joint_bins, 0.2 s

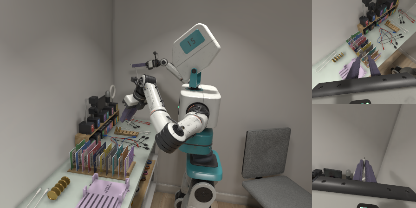R joints 1 86 35 90 90 -46 -4, 564 -582 536, 98 1 -17, 1 -100 0, 10. L joints 97 72 -59 130 101 -85 27, 408 212 370, 47 -33 -82, -57 -82 0, 30. Torso joints 394. Base. Camera 128 1218 767, 12 -95 -29, -99 -14 5

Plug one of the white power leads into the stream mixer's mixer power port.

133 95 159 144 107 85 121 0 128 128 128 128 128 128 128 60 128 128 128 128
